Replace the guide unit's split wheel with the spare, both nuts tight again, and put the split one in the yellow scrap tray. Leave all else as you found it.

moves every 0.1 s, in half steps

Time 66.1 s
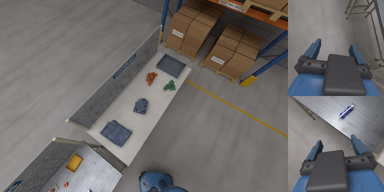C565 R443886120435574486479500598094e547881151 L497886000446574461441500581094e590881054

B538502470
B537502472
B535502473
B534502473
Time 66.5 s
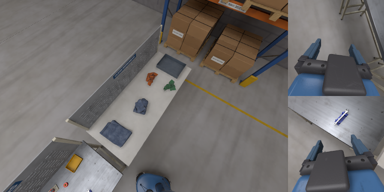C565 R429886124434574492488500599094e536881147 L473886000443574466449500586094e571881046

B532502474
B530502477
B528502478
B526502480
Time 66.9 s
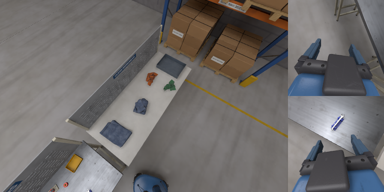C565 R419886129433574497496500600094e527881144 L453886000440574470455500589094e554881041

B524502481
B522501483
B519501485
B516501488
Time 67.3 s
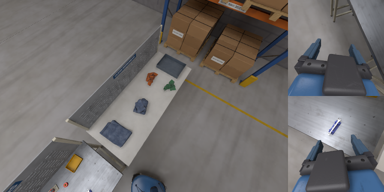C565 R411886133433575501501500600094e520881142 L438886003439574473460500592094e541881038

B514501489
B512501491
B509501493
B506501495
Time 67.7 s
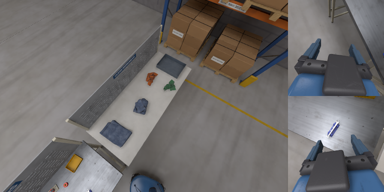C565 R408886136433574502504500600094e516881141 L431886004438574475463500593094e535881036

hold
hold
hold
hold
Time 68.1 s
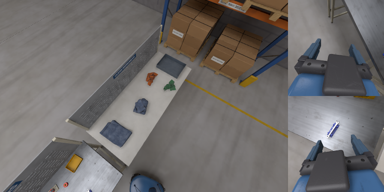C565 R407886136433574503504500600094e516881141 L430886004438574475463500593094e534881036

hold
hold
hold
B502500500
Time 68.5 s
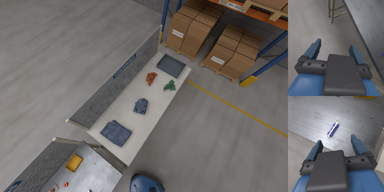C565 R407886136433574503504500600094e516881141 L430886004438574475463500593094e534881036

B505500500
B509500499
B514499499
B518499499
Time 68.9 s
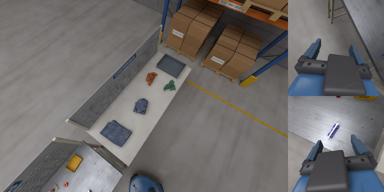C565 R404885136433574503505500600094e512881140 L427885004437574475463500593094e530881035

B521499499
B524499499
B528499499
B531499498
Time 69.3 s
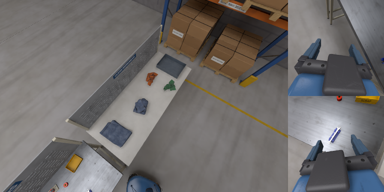C565 R393885135433574503505500600094e502881139 L415885003438574476464500593094e519881034

B533499498
B535498498
B537498498
B539498498
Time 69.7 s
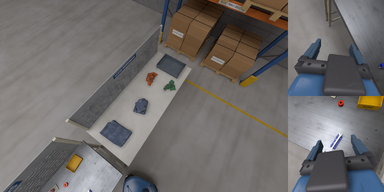C565 R378885134433574503505500600094e486881137 L399886002437574476464500593094e503881032

B540499498
B541498498
B541498498
B541498498
